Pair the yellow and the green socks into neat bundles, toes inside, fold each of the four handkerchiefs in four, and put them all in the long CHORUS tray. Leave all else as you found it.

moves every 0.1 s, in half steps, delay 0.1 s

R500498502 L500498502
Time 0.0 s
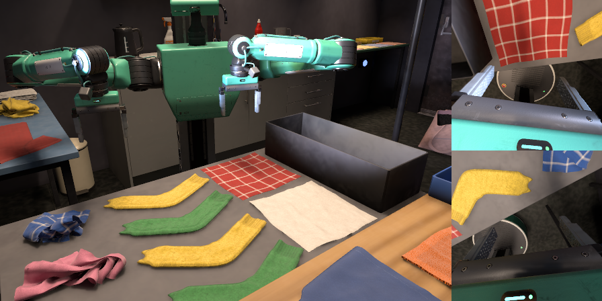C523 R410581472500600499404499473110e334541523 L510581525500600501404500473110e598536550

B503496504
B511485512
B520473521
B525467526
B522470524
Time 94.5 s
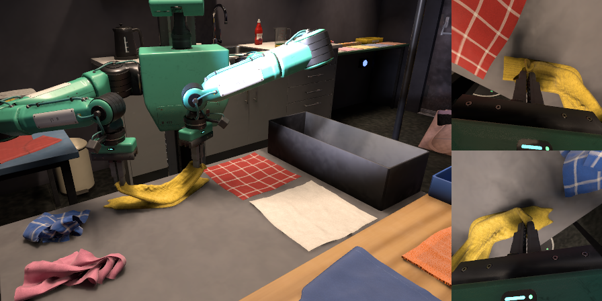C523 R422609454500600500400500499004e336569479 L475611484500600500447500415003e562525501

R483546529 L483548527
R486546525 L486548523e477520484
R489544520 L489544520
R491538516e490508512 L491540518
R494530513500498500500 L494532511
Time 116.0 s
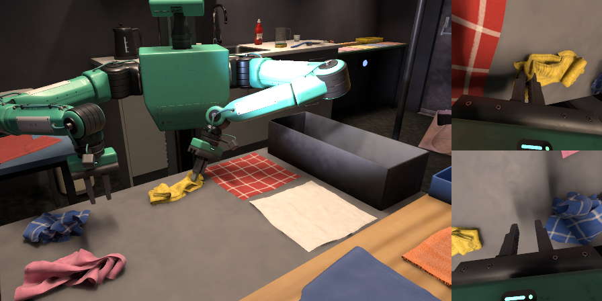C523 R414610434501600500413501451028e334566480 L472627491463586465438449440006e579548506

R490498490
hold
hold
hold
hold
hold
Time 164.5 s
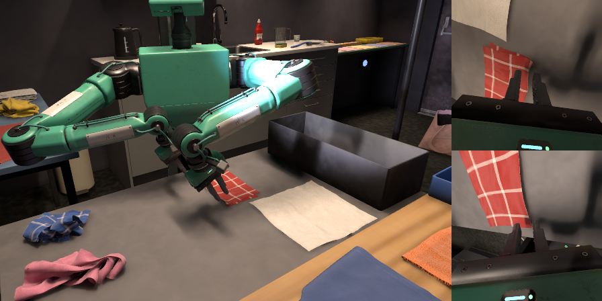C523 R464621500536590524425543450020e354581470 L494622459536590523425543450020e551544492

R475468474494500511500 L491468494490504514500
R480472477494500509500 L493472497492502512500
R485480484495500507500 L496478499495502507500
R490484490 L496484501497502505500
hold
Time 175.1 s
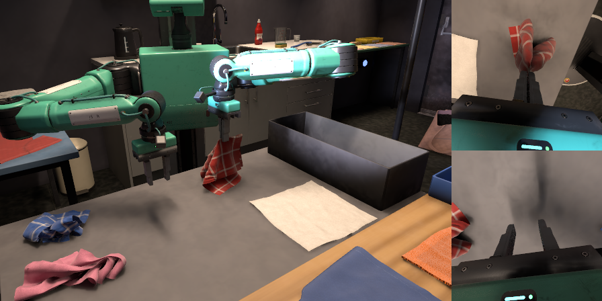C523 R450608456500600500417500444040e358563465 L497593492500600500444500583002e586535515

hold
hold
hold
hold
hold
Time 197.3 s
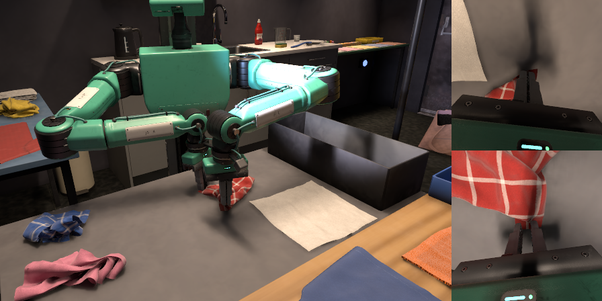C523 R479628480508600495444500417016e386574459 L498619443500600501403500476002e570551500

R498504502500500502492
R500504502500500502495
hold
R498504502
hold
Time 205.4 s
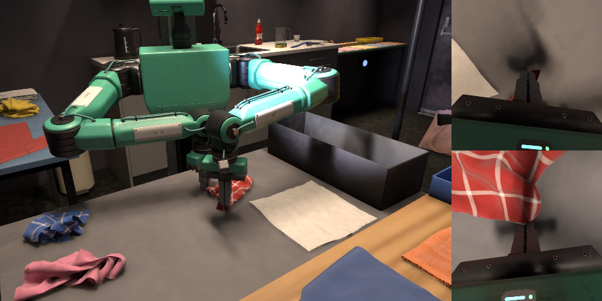C523 R480628479498600497439496421002e392573458 L497620443500600500402500520002e570552500

R495492507500502500500 L501492504500494500500
R492478514500504498500 L501484508500488500500
R494460521501508496500 L504474513500482500500
R495446527501510494500 L510466521500480500500
R495440529499508494500 L512462524500478500500e517474513
R497440531499508496500 L515460526500478500500
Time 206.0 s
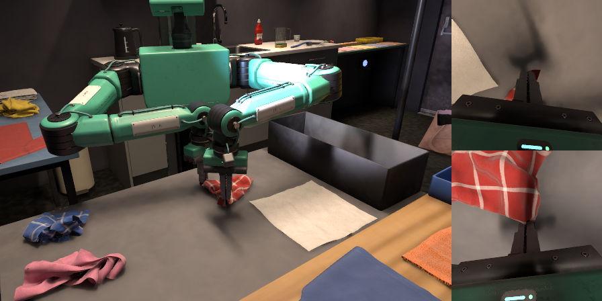C523 R479619483501600497434499425002e390569458 L499614446500600500400500506002e573548502

R499440531500508498500 L515458526500480500500
R502440532502508498500 L517456527500480500500
R504444534502508500500 L517456529500478500500
R506446535502510500500 L518454533500478500500
R509446537500510502500 L520454535500480500500
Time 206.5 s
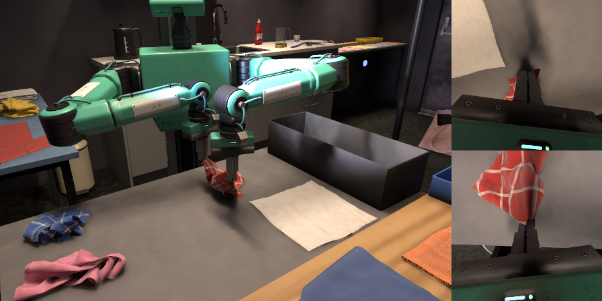C523 R479604491503600497429500430002e394562457 L503603453500600499401500487002e579542508

R511446539500508502500 L520454535500480500500
R515448540502506502500e538464499 L523452537500482500500
R515450540502506502500e533442502 L523452537502482500500
R517448538502508502500e529426505 L523450537502482500500
R517448538500508502500e532436507 L523452537500480500500
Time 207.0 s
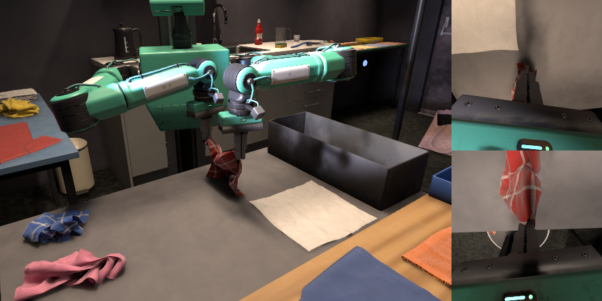C523 R483592500502600498425500434002e402553457 L508593461500600499404500472002e585537514

R520448535502508500500 L524450534500480500500
R520448535502508500500 L524450534500480500500
R522448531502508502500 L524448532500482500500e520472533
R524446530500506502500 L524448532502486500500
R523446528500504500500 L524446530502490500500
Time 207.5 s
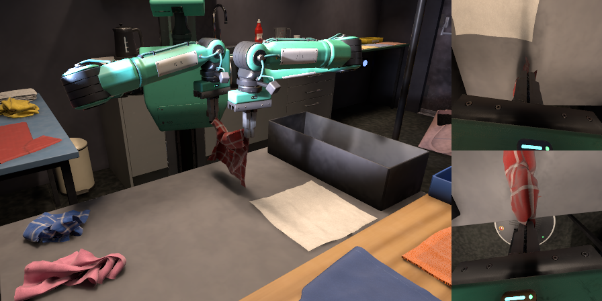C523 R488579509501600499420500440002e412540459 L515580469500600499411499455002e592531522

R523448528500504500500 L523448528500490500500
R521452525502504500500e524450518 L521452527500490500500
R520458521502504500500e514438522 L518458523500490500500
R515468516e507452517 L513466518500492498500
R510480512500502500500e510478510 L510476510500494498500
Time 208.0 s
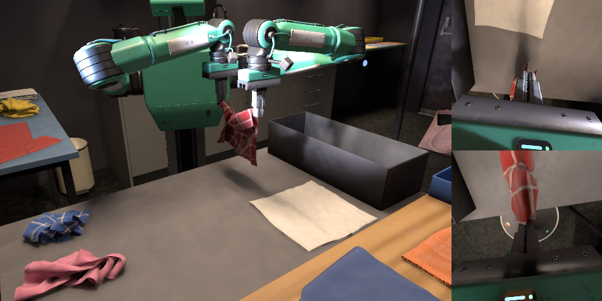C523 R495566515500600500418500443002e419527464 L521568476500600499415499447002e596525530

R503488506 L503486506
L500494502502498500500
hold
L496498501500500500500
hold
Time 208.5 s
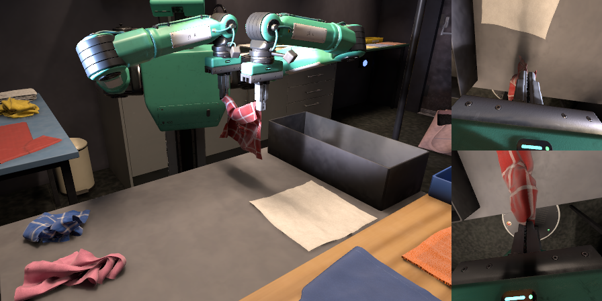C523 R496563517500600500417500444002e421523465 L523564477500600500417500444002e597524532

hold
hold
L496500503
hold
hold
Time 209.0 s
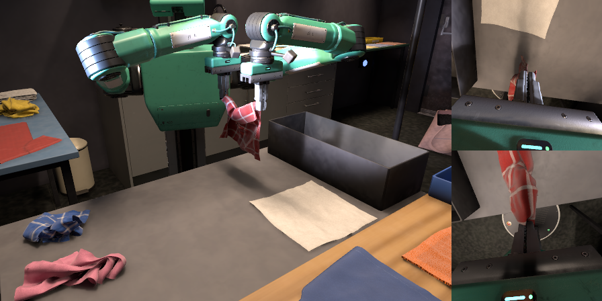C523 R496563517500600500417500444002e421523465 L523564477500600500417500444002e597524532

hold
hold
hold
hold
hold
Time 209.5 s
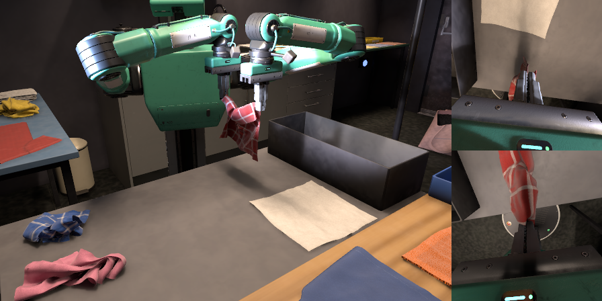C523 R496563517500600500417500444002e421523465 L523565477500600500417500444002e597524532

hold
hold
hold
hold
hold
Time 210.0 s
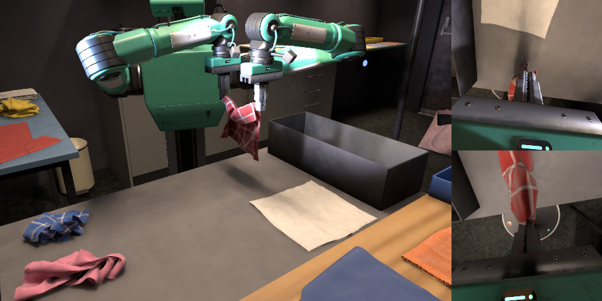C523 R496563517500600500417500444002e421523465 L523565477500600500417500444002e597524532

hold
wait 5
R497498505 L500498498
R495498507 L501498494
R495498507 L503498491
R493496507 L503498493
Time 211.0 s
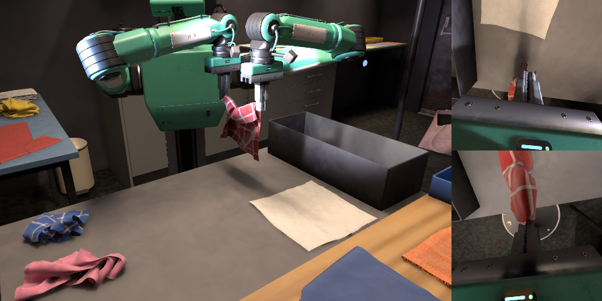C523 R496563517500600500417500444002e421523465 L523565477500600500417500444002e596524531

R493496507 L503498493
R493496507500502500500 L503496493
R493496507 L505496491
R494496509 L505498491
R494498509 L503498493
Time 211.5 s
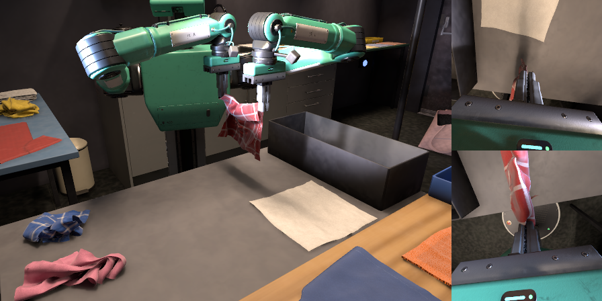C523 R495563519500600500417500445002e421522466 L525564474500600500417500444002e596525531

R493498507 L503498493
R495498505 L501498496
hold
hold
hold
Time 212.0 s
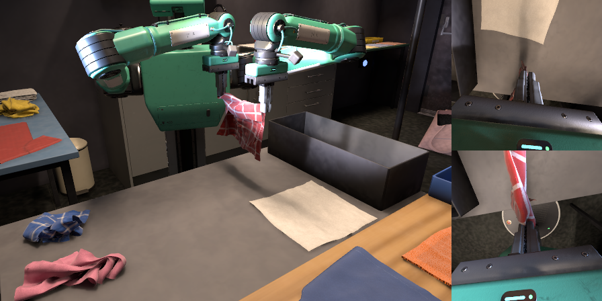C523 R494563520500600500417500445002e421522466 L526564473500600500417500445002e596525531

hold
R496498503
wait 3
R476450480 L472448489
R468428467e443448508 L457426485
R517530505e510478510 L508528521e517516517
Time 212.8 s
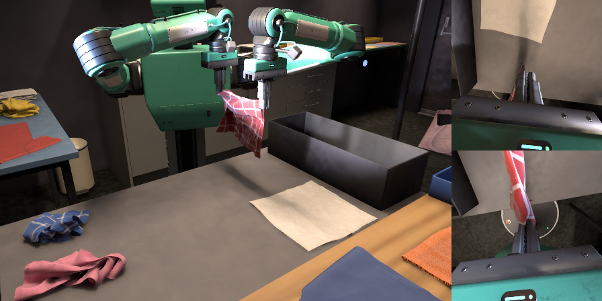C523 R492557517500600500417500444002e419521466 L523558471500600500417500444002e595524529

R570642551e589536509 L569642555e575576566
R525556514e520522497 L527558514500498502500e518528511
R427390444 L424390447e418434427
R435424463 L429418466e451456454
R539594546 L538590544e560558554
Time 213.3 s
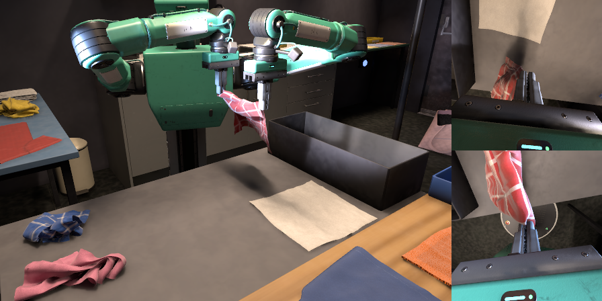C523 R490556514501600500417501445002e414517466 L520557469499600499417499444002e593523528

R576598553 L582600550e567562557
R484438478 L486440480e459466465
R404360440 L404358440e409418423
R446456491 L450450480
R532550543 L543548525
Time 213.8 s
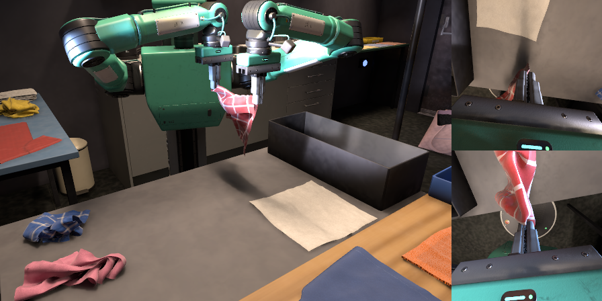C523 R486556515502600501417502445002e410515466 L517557469502600500417502444002e591520526

R563554546 L572552530
L529516513
hold
hold
hold
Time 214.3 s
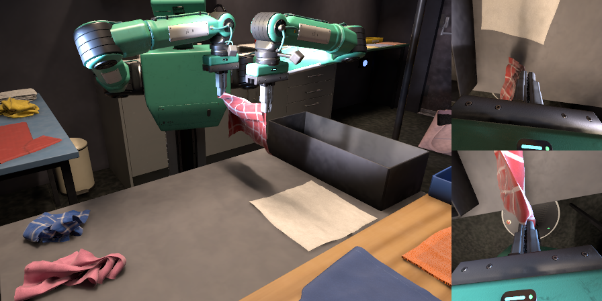C523 R493563520500600500417500445002e418517467 L525564473500600500417500444002e596525531

R505500503
hold
hold
R498498500 L498498500
hold
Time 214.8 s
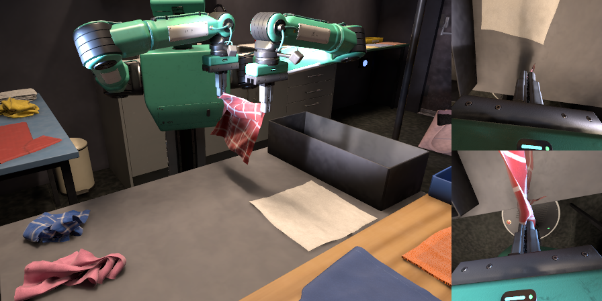C523 R494563520500600500417500444002e419517467 L526564473500600500417500444002e596525531

hold
hold
hold
hold
hold
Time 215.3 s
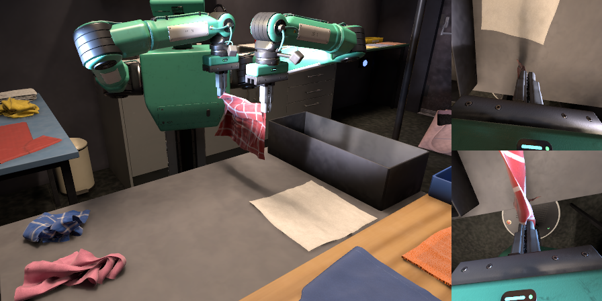C523 R494563520500600500417500444002e419517467 L526564472500600500417500444002e596525531

hold
hold
hold
hold
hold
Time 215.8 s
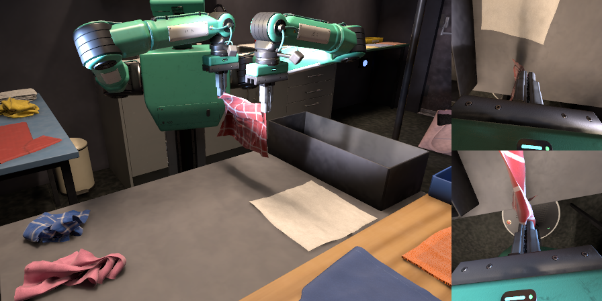C523 R494563520500600500417500444002e419517467 L526564472500600500417500444002e596525531

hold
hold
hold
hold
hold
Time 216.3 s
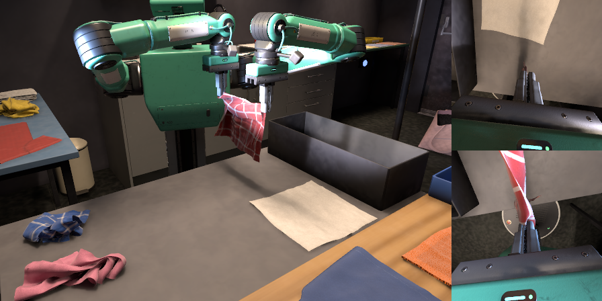C523 R494563520500600500417500444002e419517467 L526564472500600500417500444002e596525531

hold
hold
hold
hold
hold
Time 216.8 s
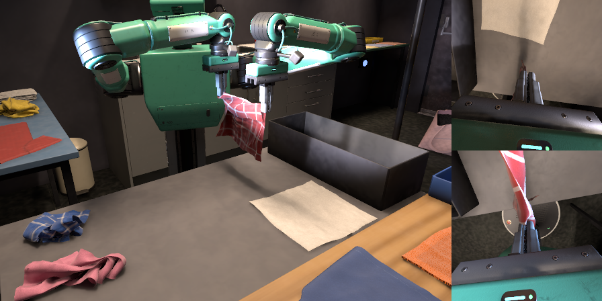C523 R494563520500600500417500444002e419517467 L526564472500600500417500444002e596525531

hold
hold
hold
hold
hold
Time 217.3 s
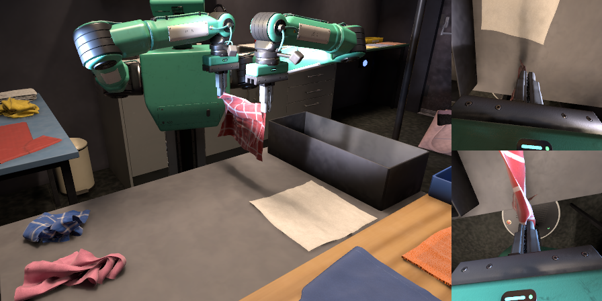C523 R494563520500600500417500444002e419517467 L526564472500600500417500444002e596525531

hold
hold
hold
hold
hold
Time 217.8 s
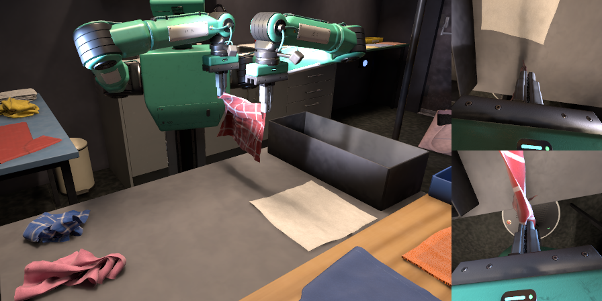C523 R494563520500600500417500444002e419517467 L526564472500600500417500444002e596525531

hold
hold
R501510504 L499508504
R501522508 L501522508
R502536510 L504536509
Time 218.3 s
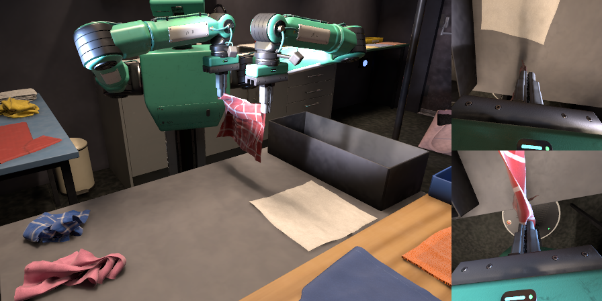C523 R495565520500600500417500444002e420518467 L526567473500600500417500444002e597526531

R502544510 L504544509
R501550508 L500550510
R499550506 L497550509
R499550506 L497550507
R499550504 L497550505e504520497
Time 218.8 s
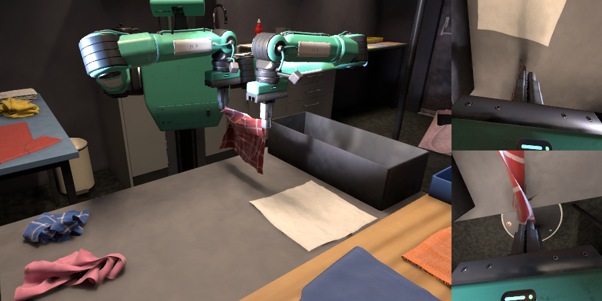C523 R495576522500600500417500445002e422522466 L527578475500600500417500444002e599531532

R494550503 L496550501e499514494
R492548499502500498500 L493548497502502498500e496516487
R482544491501500496500 L484544493
R475540486503500495500 L475540486503500495500
R469536483503500495500 L468536481
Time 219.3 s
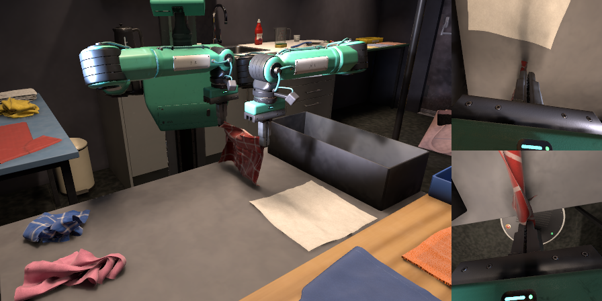C523 R493590520502600501417502444002e419531462 L524592474502600501417502445002e598536528

R466534480503500495500 L466532480501500496500
R466532478 L466530480501500496500
R466530480502500498500 L464528478501500496500
R466530480501500496500 L464530478502500498500
R466530480503500495500 L466532480504500497500
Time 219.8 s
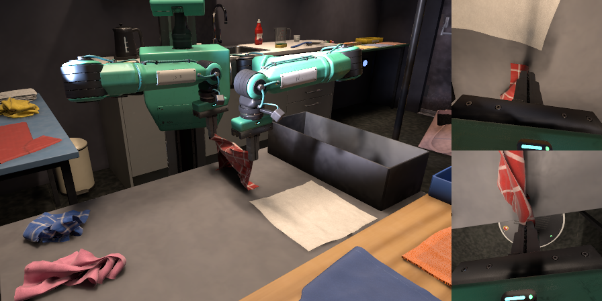C523 R485598515505600503417506444002e410537459 L517600468505600503417506445002e591538519

R466530480503500495500 L466530480503500495500
R466530480503500495500 L466530480503500493500
R466530480503500495500 L466530480e459508463
R466530480503500495500 L466530478501500496500
R466530480503500495500 L466528480503500495500
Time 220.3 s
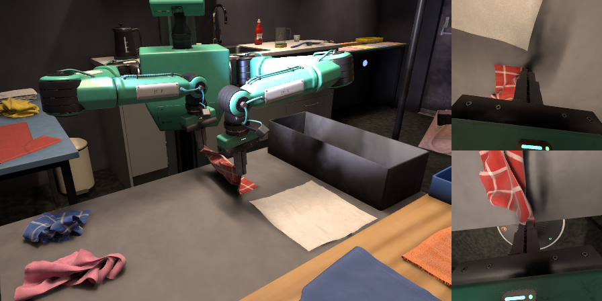C523 R476607509509599507418512444002e392546457 L507609462510599506417511445002e580542508

R466530478503500495500 L464528480503500495500
R466528478503500495500 L466526478503500495500
R466526478503500493500 L466526478503500495500
R464524478 L466526478503500493500
R464524478503500495500 L464526478503500493500
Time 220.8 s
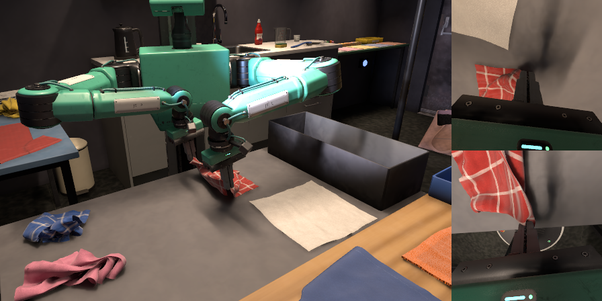C523 R468614503514599509418517445002e379553459 L499616457514599510418517445002e570545501

R464524478503500495500 L463522476503500495500
R463524476503500493500 L463522476501500496500
R463522476503502493500e433514524 L463522476501500496500
R465520476503502495500 L464522478503500495500e441512474
R468518477503500495500 L466518480503500495500
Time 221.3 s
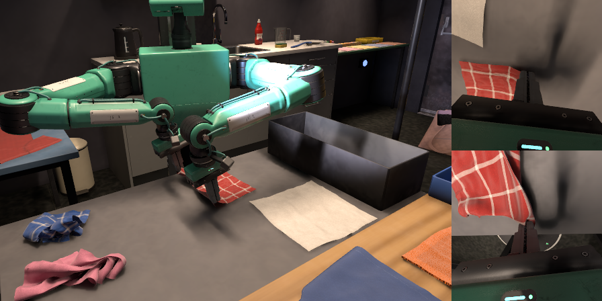C523 R458621497519597512419522446002e361558464 L489622450518598512419522446002e557549494

R472514481 L470512481501500496500
R477510486502500498500 L477510486502500498500
R486506490502500498500 L486506492502500498500
R493502497 L493502497
hold
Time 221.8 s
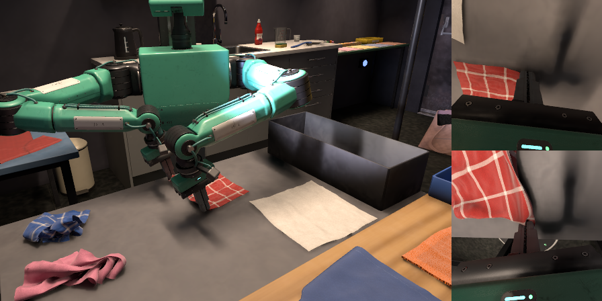C523 R452624493521597515420526446002e350560469 L483626446522596515420526446002e546551490

hold
hold
hold
R500500502500500500528 L502498502500500500528
hold
hold
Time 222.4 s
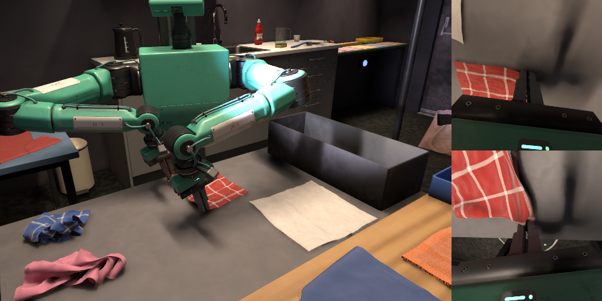C523 R451624493521597515420526446016e349560469 L483626446522597514420526446013e546551490

R502498502
hold
hold
L500498502
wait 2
R496488499498500502500 L493490495498500502500
R491478495495500505500 L486480488495500507500
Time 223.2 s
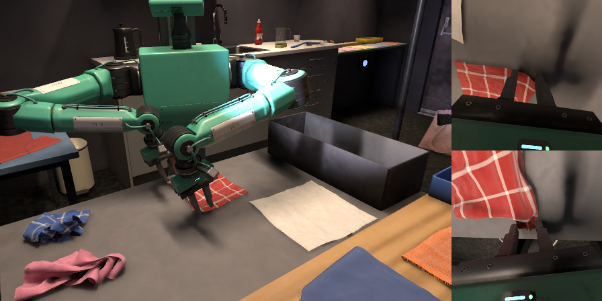C523 R452624493521597515420526446030e350561469 L483626446522597515420526446030e546551490

R484462493494500509500 L491462485492500510500
R480452491492500512500 L508450486490500514500
R480452491488500514500 L525448490489500516500
R482458491489500516500 L537450491489500516500
R486464492491500516500 L545454492490500514500e557482524
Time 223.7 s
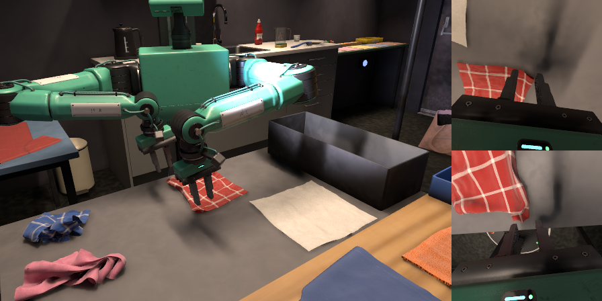C523 R446613490510599506418512445030e350551469 L485614442510599506417511445030e554547493

R486466492492500514500 L548458494492500512500e556482527
R489470494492500512500 L542464497494500511500e549484526
R491474495494500509500 L538468497494500509500e540492521
R494480499495500507500 L530476499495500507500
R494486499 L520482500
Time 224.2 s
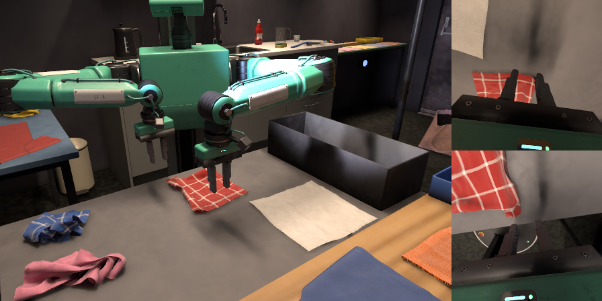C523 R444606488502600501417502444030e353546468 L495606440501600500417501445030e565543498

R496492501498500502500 L510490500
hold
L500498502
hold
L503498504498500500503
L507502515498498500500
